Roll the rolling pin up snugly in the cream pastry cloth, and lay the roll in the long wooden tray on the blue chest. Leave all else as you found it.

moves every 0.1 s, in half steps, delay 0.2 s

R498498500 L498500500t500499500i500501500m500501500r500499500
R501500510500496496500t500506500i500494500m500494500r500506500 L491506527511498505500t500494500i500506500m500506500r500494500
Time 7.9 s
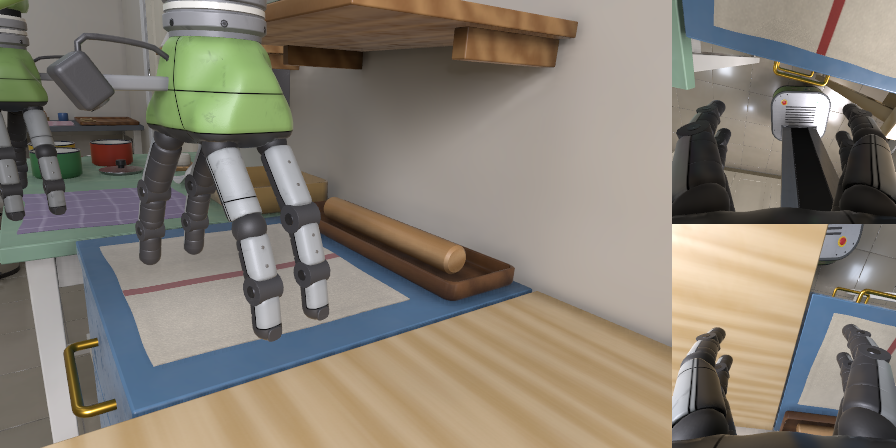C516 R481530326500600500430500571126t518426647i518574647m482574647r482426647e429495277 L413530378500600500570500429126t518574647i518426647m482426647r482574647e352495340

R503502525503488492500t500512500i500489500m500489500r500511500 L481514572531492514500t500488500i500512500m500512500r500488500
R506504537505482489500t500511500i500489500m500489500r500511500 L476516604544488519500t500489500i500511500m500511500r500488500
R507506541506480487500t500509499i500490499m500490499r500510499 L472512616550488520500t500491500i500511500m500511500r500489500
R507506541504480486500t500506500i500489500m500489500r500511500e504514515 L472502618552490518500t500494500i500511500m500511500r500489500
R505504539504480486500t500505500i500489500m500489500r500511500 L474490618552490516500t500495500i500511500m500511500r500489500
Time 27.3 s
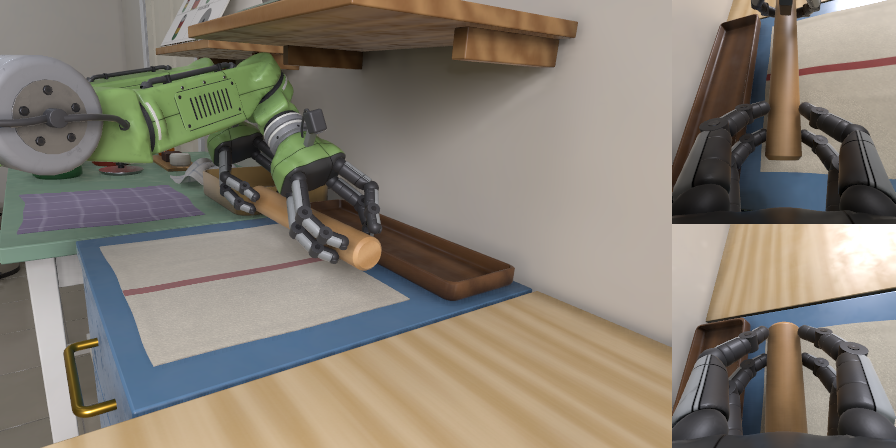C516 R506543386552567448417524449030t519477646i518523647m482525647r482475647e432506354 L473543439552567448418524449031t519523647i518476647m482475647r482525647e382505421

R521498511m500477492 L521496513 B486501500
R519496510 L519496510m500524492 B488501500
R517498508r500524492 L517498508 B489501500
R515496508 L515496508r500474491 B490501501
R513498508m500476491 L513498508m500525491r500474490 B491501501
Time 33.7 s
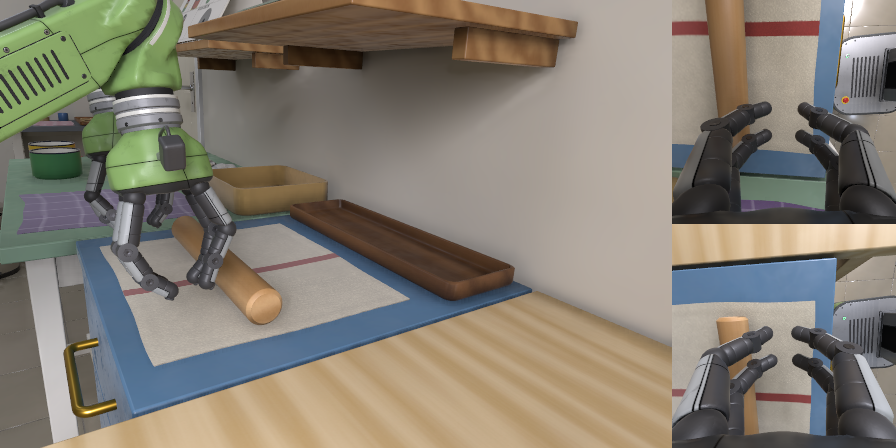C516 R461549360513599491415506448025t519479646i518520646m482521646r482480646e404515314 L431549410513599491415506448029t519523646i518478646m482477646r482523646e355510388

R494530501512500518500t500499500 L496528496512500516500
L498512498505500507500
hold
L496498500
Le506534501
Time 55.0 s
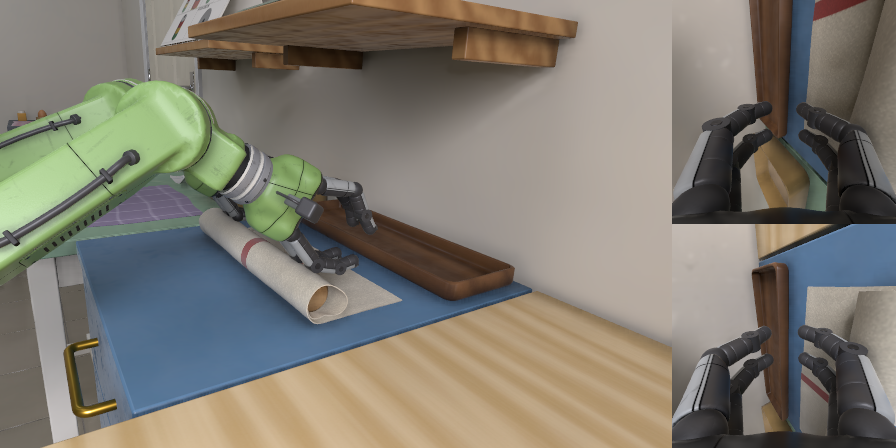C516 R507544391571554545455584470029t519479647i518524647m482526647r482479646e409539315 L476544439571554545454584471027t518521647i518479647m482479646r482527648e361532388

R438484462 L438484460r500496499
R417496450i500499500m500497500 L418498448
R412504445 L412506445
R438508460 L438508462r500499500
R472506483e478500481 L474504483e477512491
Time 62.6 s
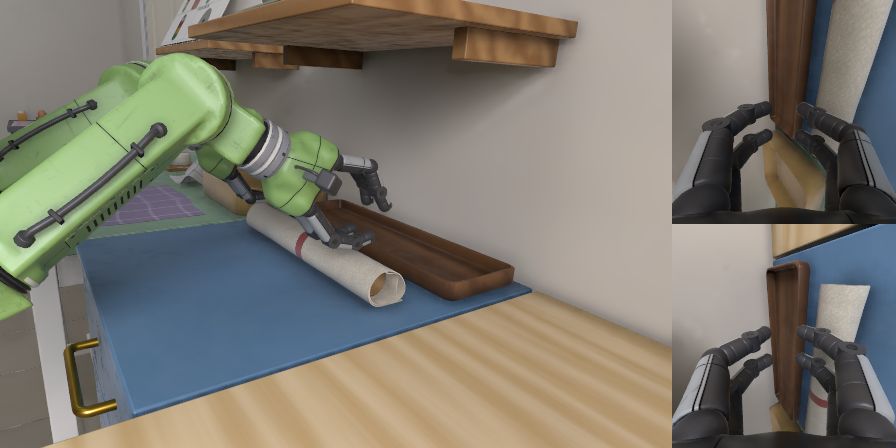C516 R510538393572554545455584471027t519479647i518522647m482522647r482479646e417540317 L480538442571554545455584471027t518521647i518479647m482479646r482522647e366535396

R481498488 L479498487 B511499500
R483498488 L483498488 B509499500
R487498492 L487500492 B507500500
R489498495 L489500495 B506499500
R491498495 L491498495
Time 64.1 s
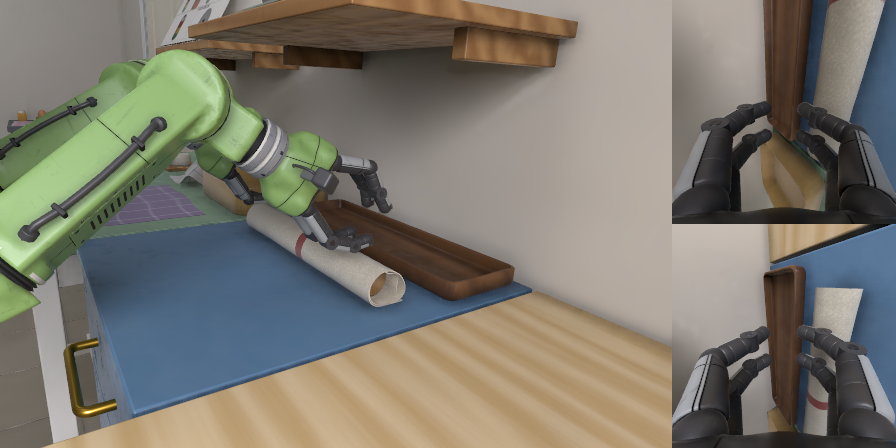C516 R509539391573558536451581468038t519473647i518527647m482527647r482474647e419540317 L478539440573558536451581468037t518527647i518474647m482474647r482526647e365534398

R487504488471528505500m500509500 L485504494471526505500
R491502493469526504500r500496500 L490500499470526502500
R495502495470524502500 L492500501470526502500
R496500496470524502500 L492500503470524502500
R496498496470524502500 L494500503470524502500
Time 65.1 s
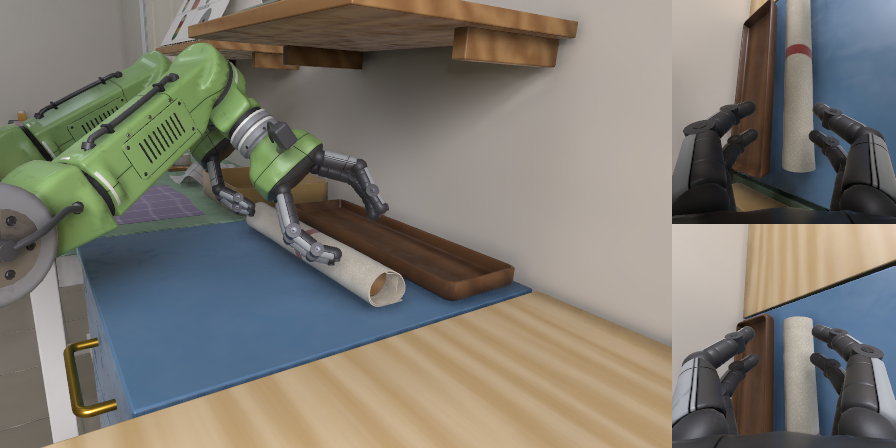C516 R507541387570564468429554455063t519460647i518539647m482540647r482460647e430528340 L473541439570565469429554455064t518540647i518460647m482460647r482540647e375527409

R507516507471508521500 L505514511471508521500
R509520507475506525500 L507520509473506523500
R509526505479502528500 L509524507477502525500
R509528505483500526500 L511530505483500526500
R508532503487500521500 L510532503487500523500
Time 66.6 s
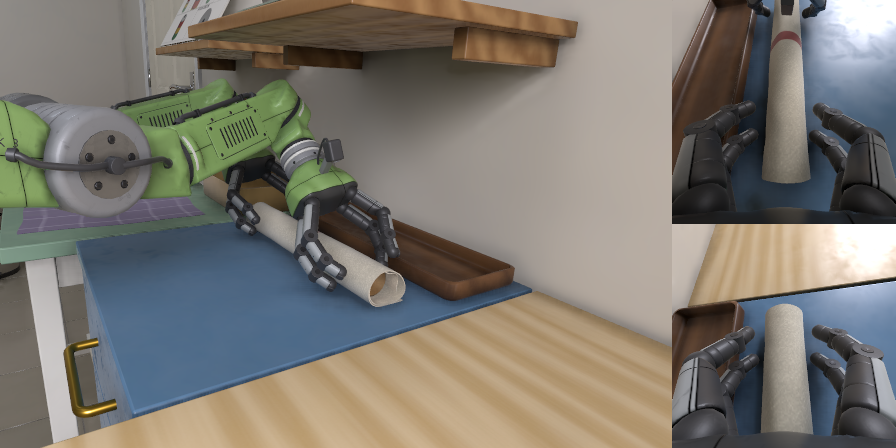C516 R510552389547568445416516448063t519460647i518539647m482540647r482460647e442517357 L476553442547568445416516447064t518540647i518460647m482460647r482540647e390518424

L502500498
R500500498
hold
Rt500502500i500498500m500498500r500502500 Lt500498500i500502500m500502500r500498500
R496500496t500507500i500493500m500493500r500507500 L498498498t500492500i500507500m500507500r500493500
Rt500512500i500488500m500488500r500512500 L496498498t500488500i500512500m500512500r500488500
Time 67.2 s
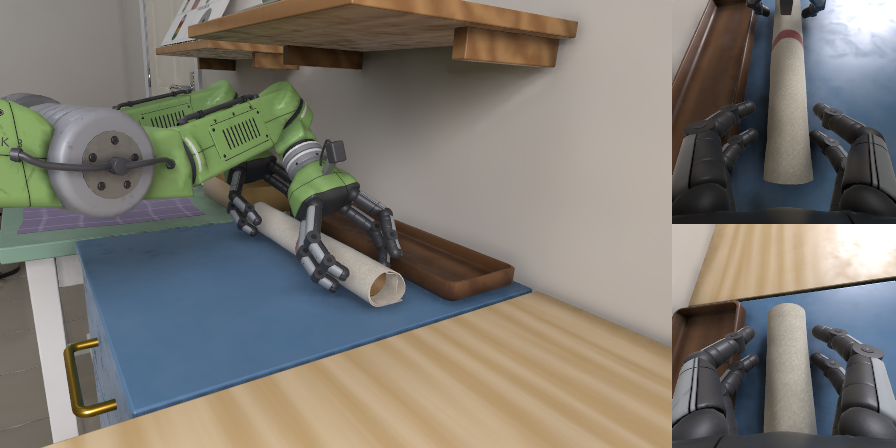C516 R510553389547568445416516448063t519460647i518539647m482540647r482460647e442517357 L477553442547568445416516447063t518539647i518460647m482460647r482540647e391518425

R496498496t500512500i500488500m500488500r500512500 L496498496t500488500i500512500m500512500r500488500
R496496498t500503499i500496499m500496499r500504499 L495496495t500494499i500508499m500507499r500492499
R494496497t500510497i500484496m500485496r500515496 Li500501500m500501500r500499500
Rt500503500i500497500m500496500r500504500 L496498498t500497499i500502499m500503499r500497499
R496498496t500507499i500490498m500489498r500511498 L496498496t500490497i500513496m500515496r500485496
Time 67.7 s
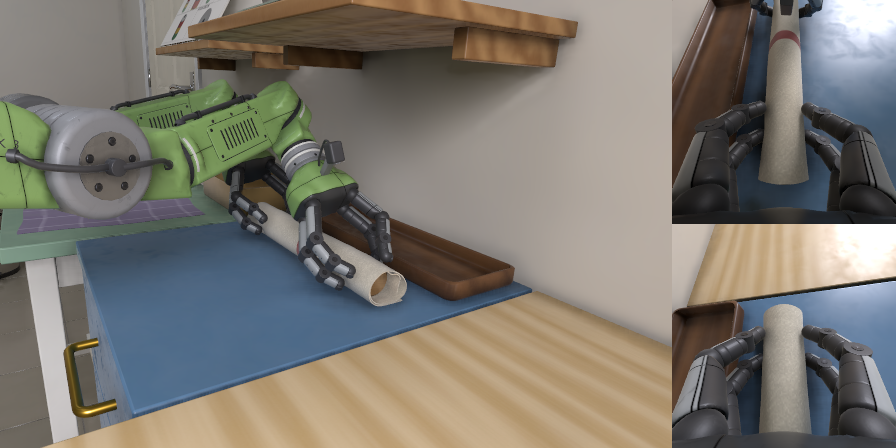C516 R509553389547568445416516448036t519473646i518526646m482529646r482471646e441517357 L476553442548568445416516447038t518526646i518473646m482471647r482529647e390518424

Rt500498501i500504501m500501500r500499500 Lt500499500i500502500m500504500r500496500
Rt500501500i500497500m500494499r500506499 Lt500498500i500505500m500508499r500492499
Rt500504499i500492498m500489497r500512497 Lt500496500i500507499m500514497r500485497
Rt500507499i500488497m500486497r500515497 Lt500494499i500508498
Rt500505499i500492498m500488497r500513497 Lt500497499i500504499m500512497r500488497
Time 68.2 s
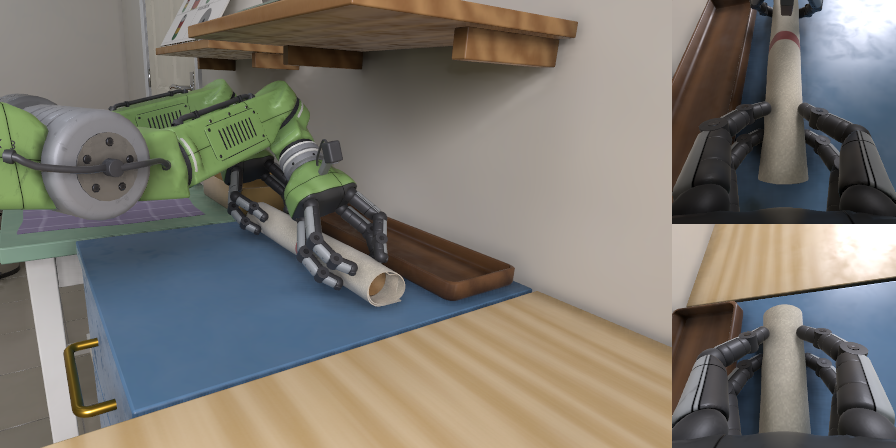C516 R509553389548568445416516448025t519478645i518520646m482528647r482471647e441517356 L476553441548568445416516447025t518521645i518480645m482472647r482528647e390518424

Rt500501500i500495499m500490498r500511498 Lt500499500i500501500m500510498r500490498
Ri500497499m500492498r500509498 Lt500500501i500500501m500508498r500491498
Rt500499501i500498500m500493499r500508499 Lt500501501i500499501m500507499r500492499
Ri500499500m500495499r500507499 Li500498501r500493499
Rt500498500i500500501r500506499 Lm500506499
Rt500499500 L498498498t500501500r500494499
Rm500496499r500505499 Li500499500
Lm500506499
Ri500500499 Li500499500
R498498498t500499500 Lm500505499r500495499
hold
R498496498m500497499 L498496498
R498486498502500498500 L498486498502500498500i500499500
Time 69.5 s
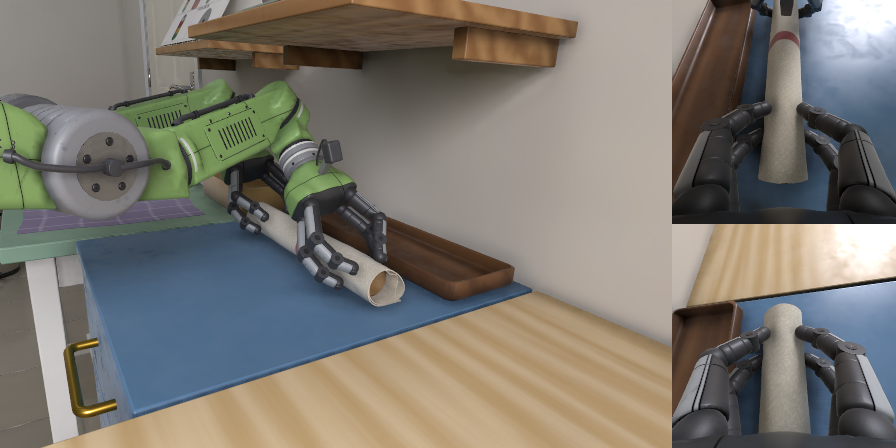C516 R509553389548568445416516448026t519477646i518520646m482528647r482470647e441517356 L476553441547568445416516447027t518521646i518478646m482471647r482528647e390518424

R500472498502500496500i500500501 L498472498503500494500
R502458498507500491500m500496499 L502458500507500489500t500501500
R504452502510500483500t500501500i500499500m500495499 L506452503510500483500
R513454508513500477500 L513454508515500480500
R526462515515500476500 L524460515515500476500
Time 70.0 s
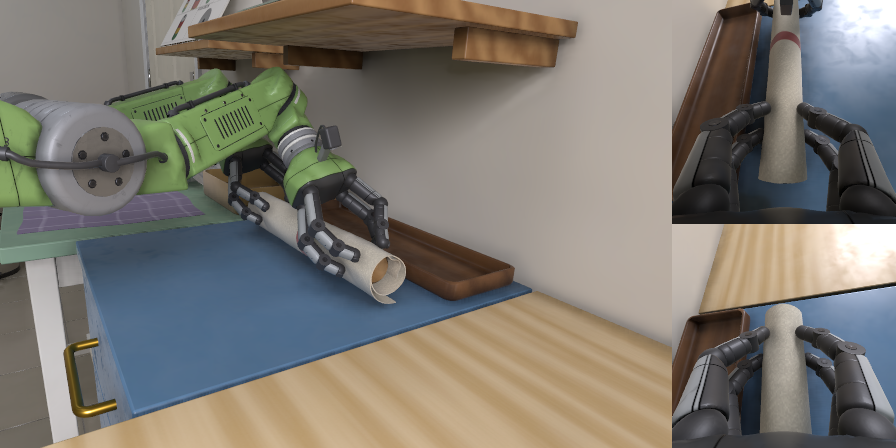C516 R510545389552568448418524448027t519477646i518520647m482529647r482471647e440516355 L477546442552567448418524448028t518522646i518478646m482471647r482529647e388517423

R545474527513500479500 L545474527513500479500
R562484538510500483500t500499500 L562484540510500483500
R571492545510500485500m500496499 L573490545510500485500
R575494547510500485500 L575494547510500485500
R571494545510498485500 L573494545510500485500
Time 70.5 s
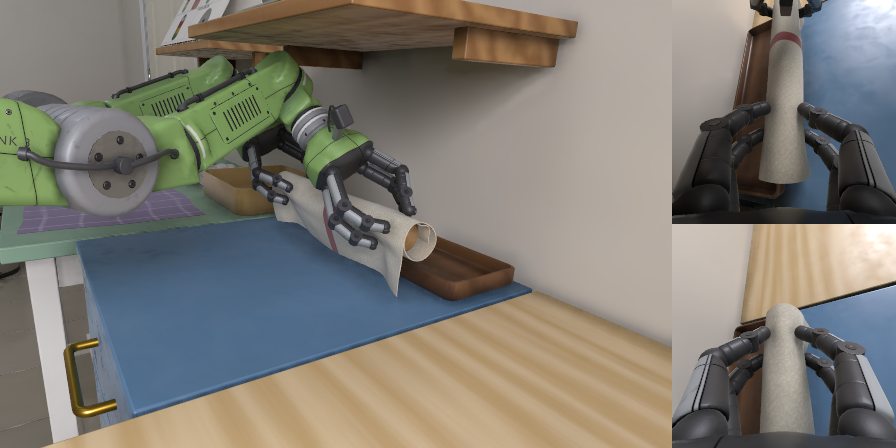C516 R523540397563563454423542452026t519478646i518520646m482529647r482471647e445517361 L489540450563563454423542452029t518522646i518477646m482471647r482529647e394516428

R569494542510498485500 L569494542510498485500
R564496540512498483500 L566496540512498483500
R558498535512498481500 L558498535512498481500
R538500521510498487500m500495499 L538498523508498487500
R513498508t500501500
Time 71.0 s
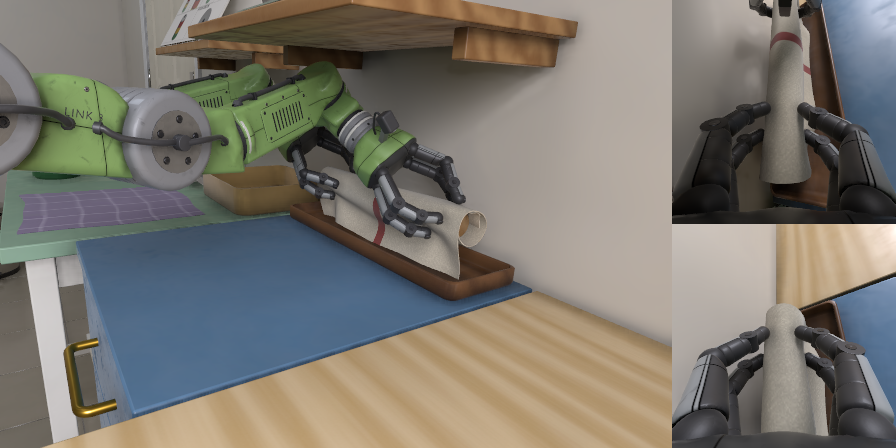C516 R541539408571557458429556457026t519477646i518520646m482530647r482471647e454512370 L508539462571557459429556457029t518522646i518477646m482471647r482529647e405511436

L498496498502498498500
hold
L498496498
hold
Rt500499500
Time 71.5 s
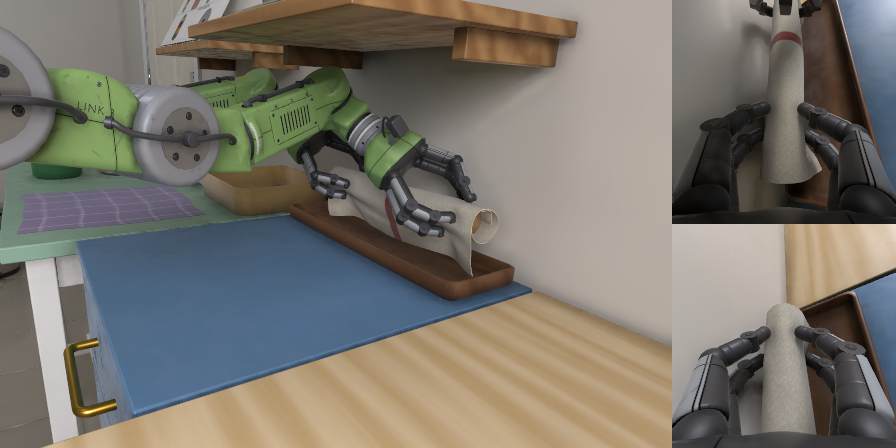C516 R542539410572556460431559457025t519478646i518520646m482530647r482471647e454512370 L509539463573556460431559457029t518522646i518477646m482471647r482529647e406511437

hold
hold
hold
R491506493495500509500 L491506493495500509500
R483514490488500519500 L483514490488500519500
R481518488485498526500t500501500 L481518488485500526500
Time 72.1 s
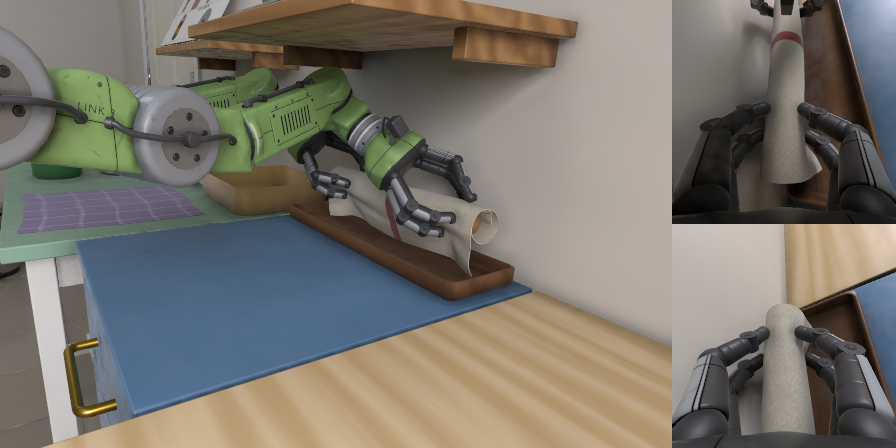C516 R542540409571557459430556457026t519477646i518520646m482530647r482471647e455512371 L509540463571557460430557457029t518522646i518477646m482471647r482529647e406510437

R483518488483500528500 L483516488483500528500
R487518490482500530500 L487518490482500530500
R489520493482500530500 L489522491482500530500
R491522493485500528500 L491522493485500528500
R493524493485500526500 L493522495485500526500
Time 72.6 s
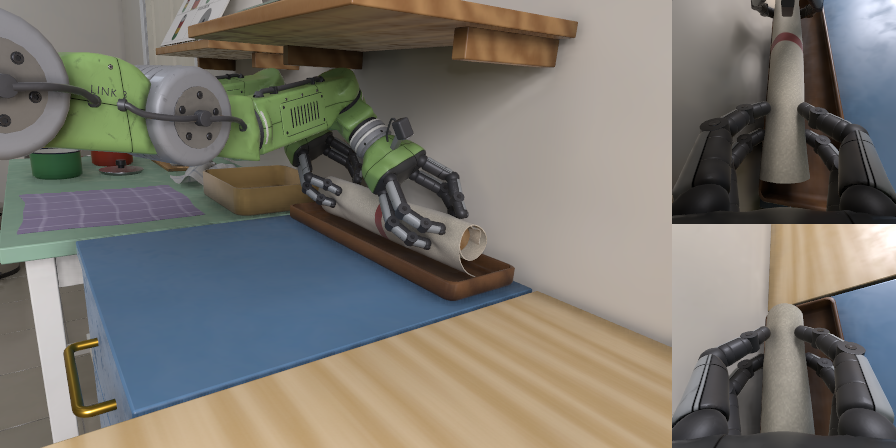C516 R538545407558565451420533450025t519478646i518520646m482530647r482471647e459504375 L505545460558565451420533450029t518522646i518477646m482471647r482529647e411502441

R496520496487500523500t500499500 L496520498487500521500
R498516498490500517500 L496516498490500517500
R496508498r500504500 L496508496e517496512
Ri500501501m500495500e507488505 Le508506503
hold
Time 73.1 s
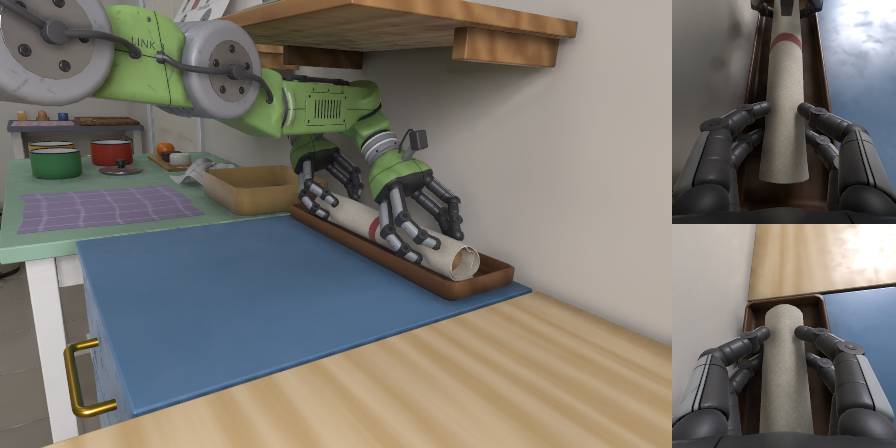C516 R538551407545569442416511447026t519477646i518520646m482529647r482471647e465495380 L504551460545569443416511447029t518522646i518477646m482471647r482529648e418494446

Rr500504499
Rt500498501i500504500r500505499
Rm500495499
Ri500504500r500506499
R497498494t500499500m500494499r500507499
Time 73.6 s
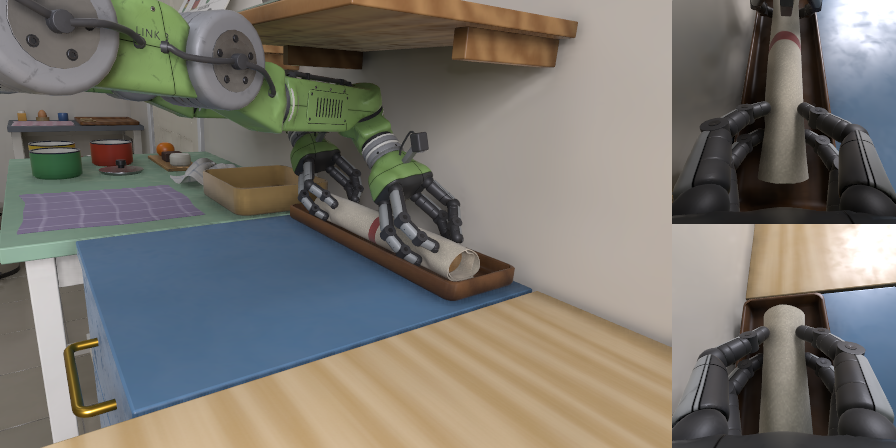C516 R537551407544569443416511447030t519476646i518522647m482529647r482471647e465494380 L504551460544569443416511447029t518522646i518477646m482471647r482529647e418495446

Rm500493499r500508499
Rm500492498r500508498
Rm500492498r500509498
Rm500491498r500510498
hold
R495496493m500490498r500511497 L495496495
Rm500489498r500512497
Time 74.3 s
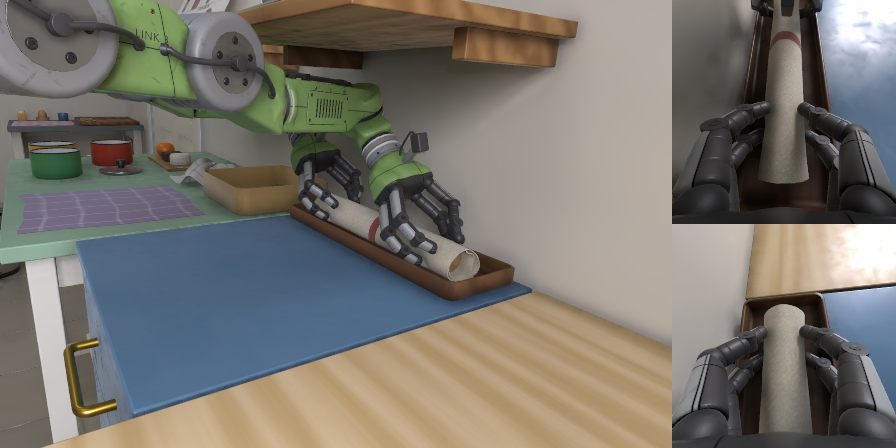C516 R537551407544569443416511447034t519475647i518525647m482528647r482471647e464494380 L504551460545569443416511447029t518522646i518477646m482471647r482529647e418495445

Rr500513497 L495496495
Rm500488497
Rm500487497r500514497
Rr500515496
Rm500486497
Rm500485496r500516496
R496496496 Le502500502
Rm500484496r500517495 L494496497500500502500
Rm500483496r500518495
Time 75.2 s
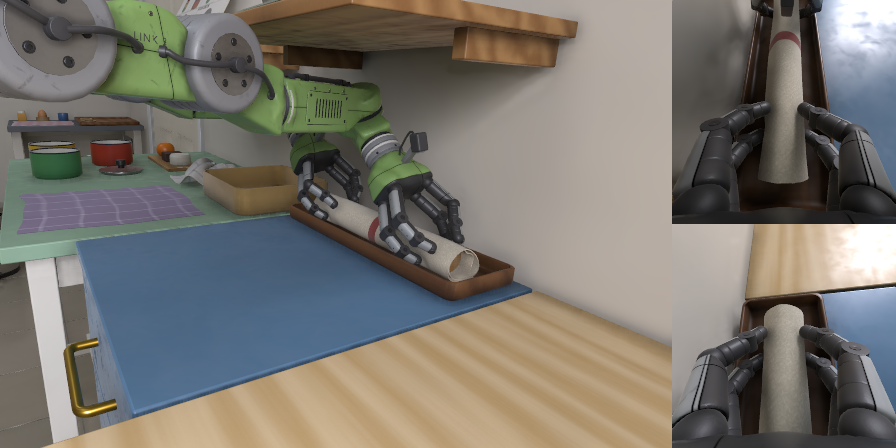C516 R537551406544569443416511447034t519475647i518525647m482529647r482471647e464495380 L504551459545569443416511447029t518522646i518477646m482471647r482529647e417496445

hold
Rm500482495r500519495
Rr500520494
Rm500481495
Rr500521494
Rm500480494
Rm500479494r500522493
hold
Rm500478493r500523493
Rm500477493
Rr500524492
Rm500476493
Rm500476492r500525492
Rm500475492
Rm500474492r500526492
Rm500474491r500526491
Rm500473491r500527491
hold
Rm500472491r500528491
Rm500472490r500528490
Rt500497500i500503500m500474491r500526491
Rt500492500i500508500m500479492r500521492 Lt500503500i500497500m500502499r500497499
R498494496t500489500i500511500m500484493r500516493 Lt500509501i500491501m500497500r500503500
Rm500485494r500515494 L498496498t500513500i500487500m500493499r500507499
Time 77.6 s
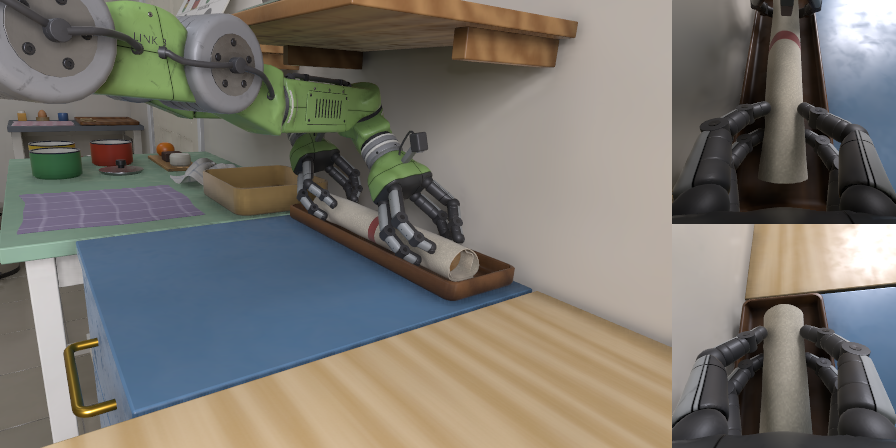C516 R537551406544569443416511447040t519472647i518528647m482529647r482472647e464495380 L504551459544569443416510447030t518523646i518477646m482471647r482529647e418496445

R498494496m500486495r500513495 L498494498t500511500i500489500m500493500r500508499
R498496498m500488496r500511496
Rm500489496r500510497 L498498496r500503500
Rm500490497r500508498 L498498496
Rm500492498r500507499
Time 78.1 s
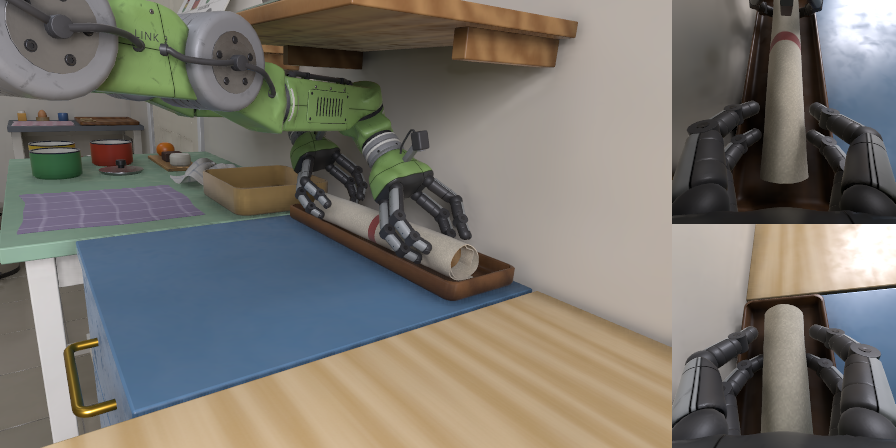C516 R537551407545569443416511447056t519464647i518536647m482529645r482472645e465494380 L504550460544569443416510447056t518536646i518464647m482464647r482537647e418495446

Rm500493498r500505499
Rm500495499r500504499
Rm500496499r500502500
Rm500497500r500501500
Rm500499500r500499500
Rm500500501r500499501
Rm500501501r500498501
Rm500503501r500497501
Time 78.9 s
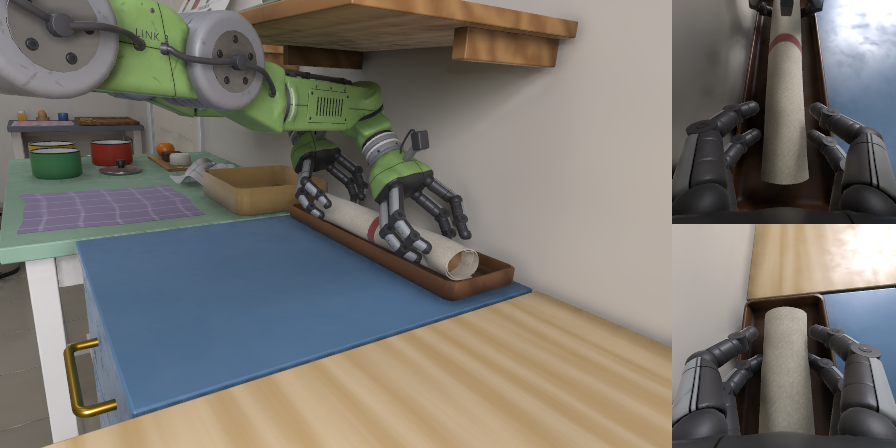C516 R537550407545569443416511447056t519464647i518536647m482530645r482470645e464494380 L504550460544569443416510447056t518536646i518464647m482464647r482537647e418495446

Rm500505501r500496501
Rm500505500r500496500
Rm500504500r500497500
Rr500498500
hold
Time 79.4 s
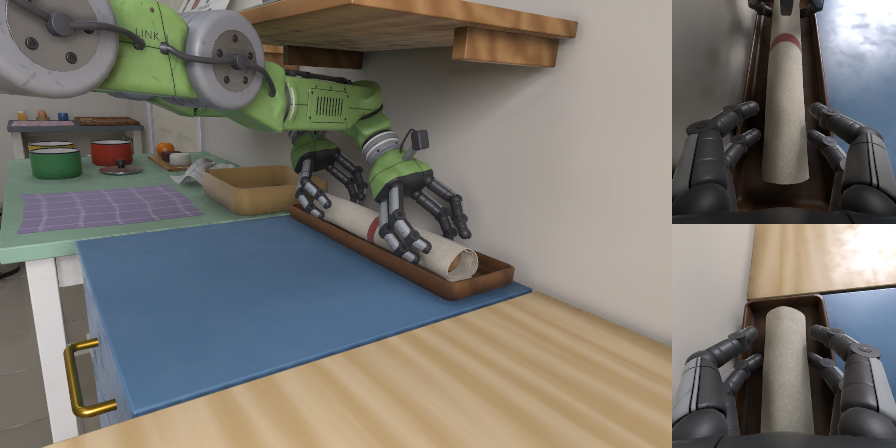C516 R537550407545569443416511447056t519464647i518536647m482535647r482465647e465494380 L504550460544569443416510447056t518536646i518464647m482464647r482537647e418495446

Rm500501500
R497482494502500496500 L495482495503500494500
R493460491505500491500 L491460493507500489500
R482452486510500485500e468538468 L481452488510500483500e463542473
R468458478513500479500 L470456478513500479500
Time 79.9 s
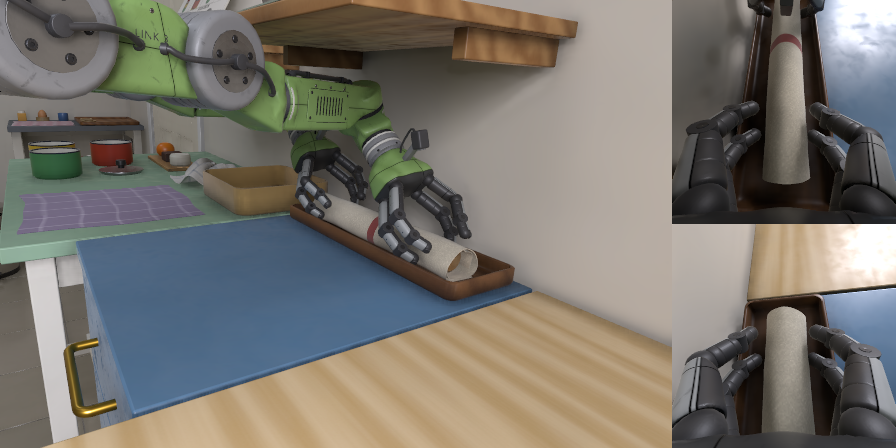C516 R538548407546569444416513448057t519464647i518536647m482536646r482464647e463495378 L504548460546569444416513448056t518536646i518464647m482464647r482537647e415497444

R450472466513500479500 L450472466512500481500
R431482454508502483500 L431482456508502485500
R414492445505502491500 L416492446505502491500
R406496441501502494500 L406496441503502494500
R403498438500502496500 L403500438500502496500
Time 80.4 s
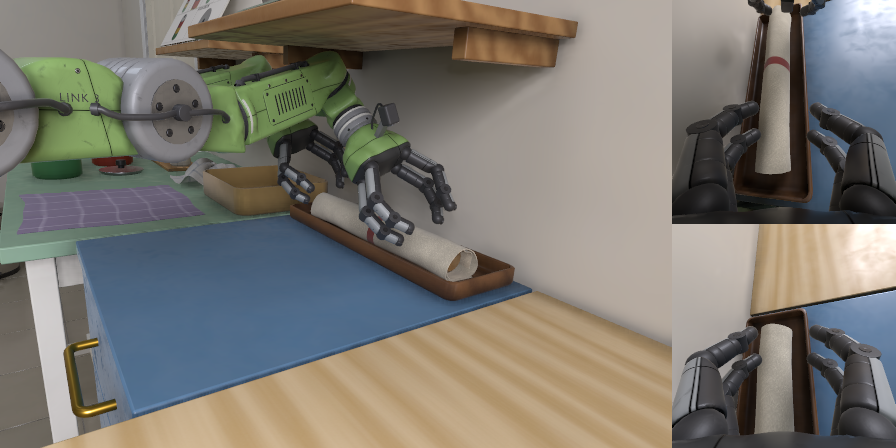C516 R526540399556567451420531449057t519463647i518536647m482536646r482464647e448510363 L493540453556567451419531449057t518536646i518464647m482464647r482537647e398512431

R405500438500502496500 L405500438500502496500
R431500456 L431500454
R468502478 L468500478
hold
hold
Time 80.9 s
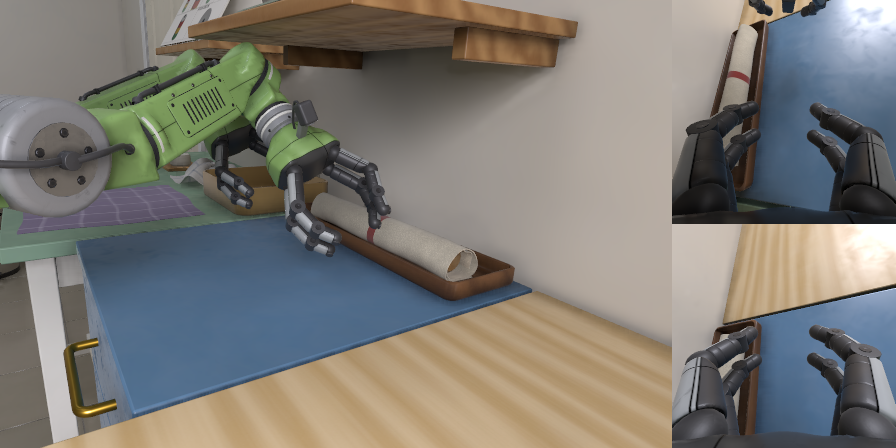C516 R504539386559566453421535450057t519463647i518536647m482536646r482464647e435515348 L471539439559566453421535450057t518536646i518464647m482464647r482537647e382520417

hold
R496496496 L496498496
hold
L496500496
hold
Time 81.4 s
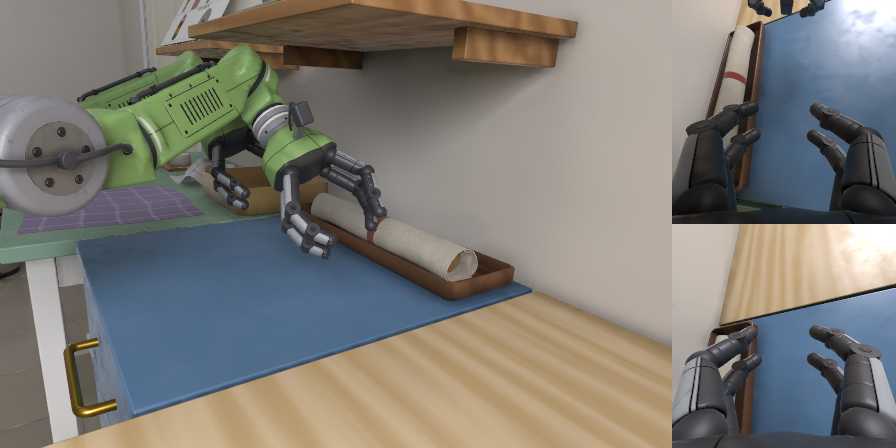C516 R505540386558565452420534450057t519463647i518536647m482536646r482464647e435515349 L472540439558566452420534450057t518536646i518464647m482464647r482537647e382519418

hold
hold
hold
hold
hold
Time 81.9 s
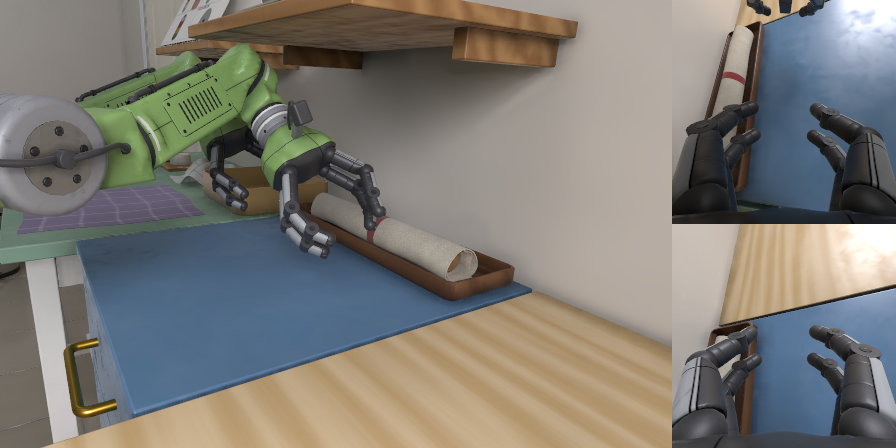C516 R505540386558565452420534450057t519463647i518536647m482536646r482464647e435515349 L472540439558566452420534450057t518536646i518464647m482464647r482537647e382519418

hold
hold
hold
hold
hold
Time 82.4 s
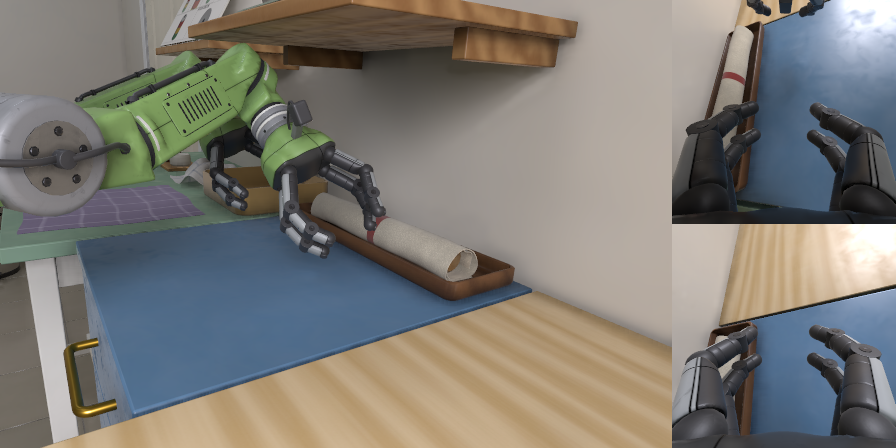C516 R505540386558565452420534450057t519463647i518536647m482536646r482464647e435515349 L472540439558566452420534450057t518536646i518464647m482464647r482537647e382519418

hold
hold
hold
hold
hold
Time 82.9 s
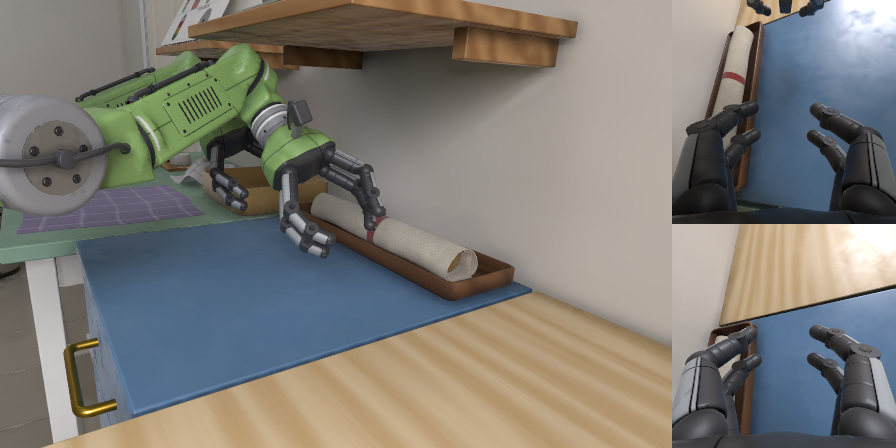C516 R505540386558565452420534450057t519463647i518536647m482536646r482464647e435515349 L472540439558566452420534450057t518536646i518464647m482464647r482537647e382519418

done
